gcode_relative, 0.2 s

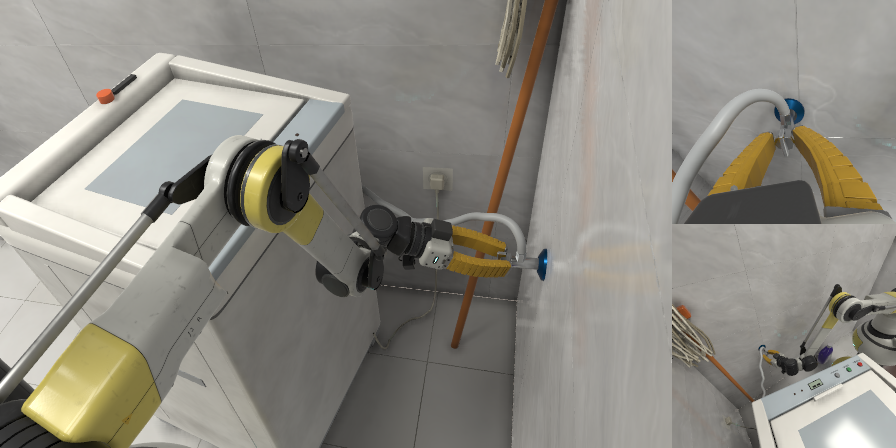R 762 158 662, 76 -53 -37, -55 -83 7, 28. Camera 233 -322 1494, 27 65 -71, 85 -50 -14

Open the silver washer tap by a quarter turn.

G91 G1 X0.1 Y0.1 Z0.3 A-13.5 B10.8 C5.5 S17.7
